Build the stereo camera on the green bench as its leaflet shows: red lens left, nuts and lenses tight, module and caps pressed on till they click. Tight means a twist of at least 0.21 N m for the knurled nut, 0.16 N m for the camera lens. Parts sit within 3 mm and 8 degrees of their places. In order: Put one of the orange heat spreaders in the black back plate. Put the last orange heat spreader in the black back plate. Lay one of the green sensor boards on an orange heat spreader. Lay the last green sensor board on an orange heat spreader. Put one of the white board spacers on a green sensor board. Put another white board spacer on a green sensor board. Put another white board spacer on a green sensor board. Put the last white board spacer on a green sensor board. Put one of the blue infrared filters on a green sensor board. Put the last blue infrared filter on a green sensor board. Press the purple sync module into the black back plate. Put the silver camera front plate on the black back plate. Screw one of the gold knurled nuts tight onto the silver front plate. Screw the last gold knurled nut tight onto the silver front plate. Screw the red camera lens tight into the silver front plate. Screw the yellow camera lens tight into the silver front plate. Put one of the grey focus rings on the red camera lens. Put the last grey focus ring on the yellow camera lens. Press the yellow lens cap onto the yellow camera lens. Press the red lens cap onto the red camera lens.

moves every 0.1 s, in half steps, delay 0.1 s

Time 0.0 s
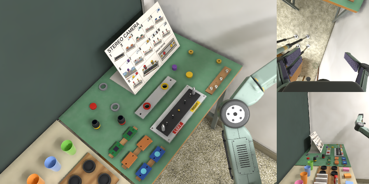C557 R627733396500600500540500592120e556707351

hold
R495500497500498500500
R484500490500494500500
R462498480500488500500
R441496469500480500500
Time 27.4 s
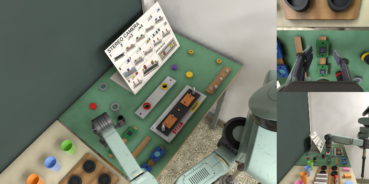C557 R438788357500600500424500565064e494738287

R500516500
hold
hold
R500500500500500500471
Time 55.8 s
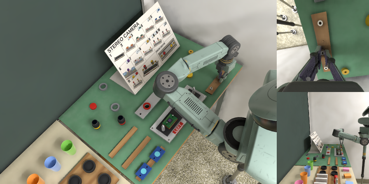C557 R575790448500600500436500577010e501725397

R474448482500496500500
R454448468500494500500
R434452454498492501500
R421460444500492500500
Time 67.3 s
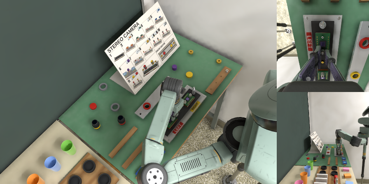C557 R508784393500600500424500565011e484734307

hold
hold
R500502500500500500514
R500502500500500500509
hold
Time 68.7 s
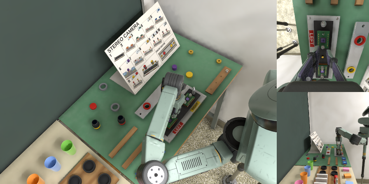C557 R509776394500600500422500562023e484730308

R561478553499482498500
R573488564500480500500
R577496568500478500500e492470604
R577500568502478499500e490492611
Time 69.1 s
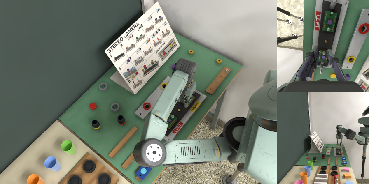C557 R525771408499600499413500549028e483718329

R580504569502478499500e494502619
R577502566502480499500e504502615
R580502569502478499500e511508620
R578504570502478499500e521510619
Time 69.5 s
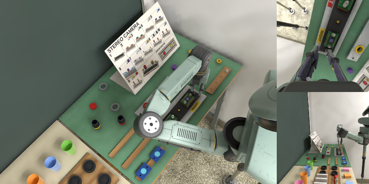C557 R541771421500600499407500536028e482718349

R577504568502480499500e531504610
R577504568502480499500e537512608
R578504570503478500500e546508606
R577504568503478500500e552494592
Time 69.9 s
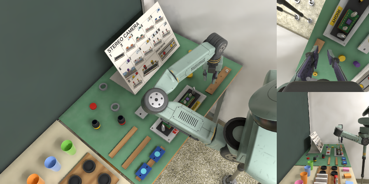C557 R558772436500600499402500520028e489719375

R577504568502478499500e555506589
R577508568502478499500e557526591
R572518565502480499500
R566526559502482499500
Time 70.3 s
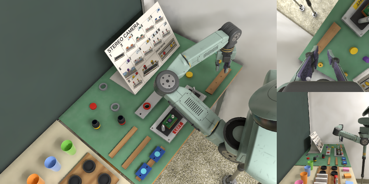C557 R575774451500600499400500503028e501721396

R551534544503484500500
R532540528501488502500
R513532515502492499500
R502522506502496499500
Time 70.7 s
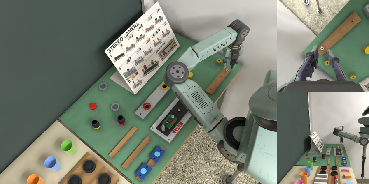C557 R585781460499600499400499493028e512723407

R497512500
R499506498
R500502500
hold
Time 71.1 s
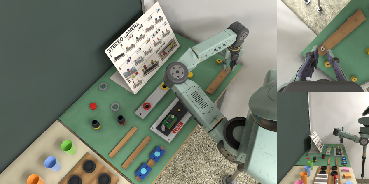C557 R585784460500600500400500492028e512725407

hold
R498502501500502500500
R498506501500506500500
R498512501500512500500
R501518502500516500500
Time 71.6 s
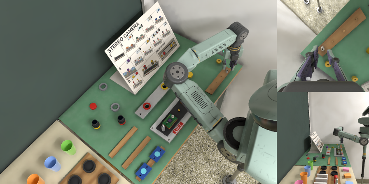C557 R585785460500600500400500495028e511726407

R501524502500512500500
R500530500
R500524500
R500514500
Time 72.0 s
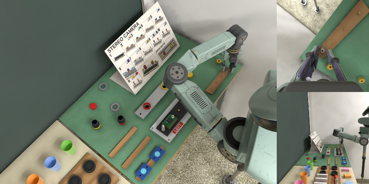C557 R585789460500600500400500502028e511728408

hold
hold
R500500500500500500479
hold
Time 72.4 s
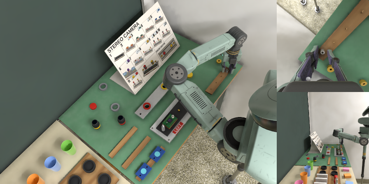C557 R585791460500600500400500502028e511729408

hold
hold
hold
hold
